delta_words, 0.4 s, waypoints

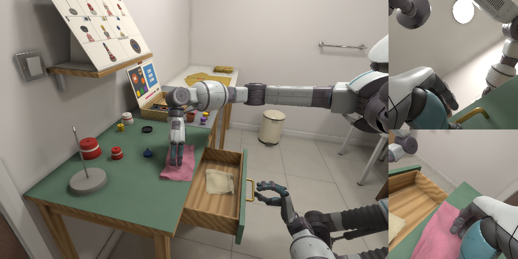R -48 537 716, 1 100 1, -8 1 -100, 58, tips 21 19 153, 30 97 155, 6 98 154. L 295 641 630, -96 -18 22, -17 98 4, 26, tips 21 -35 153, 30 -82 155, 6 -81 154. Base. Camera 1359, 2 49 87, 100 -3 0

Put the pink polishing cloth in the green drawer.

R down 6t500500500i500500500m500500500 L right 0 close 1t500500500i500500500m500500500 B500500500
